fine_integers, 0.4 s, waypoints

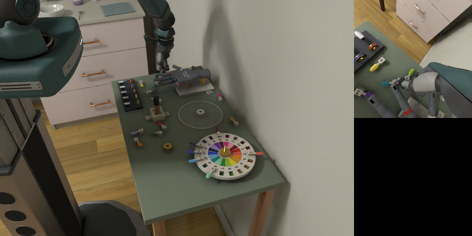R 379 449 833, 12 -58 -80, -15 79 -60, 0, tips 55 46 116, 21 47 121, 6 33 82. Base. Camera 393 -664 1517, 2 77 -64, 100 -4 -2
37930,44949,83269,-2729,29088,-9613,0,5534,4591,11612,2074,4691,12124,577,3302,8214,0,0,0

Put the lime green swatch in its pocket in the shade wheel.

37569,45397,80803,-2670,29089,-9302,0,5536,4491,11615,2012,4717,12119,574,3284,8235,0,0,-1
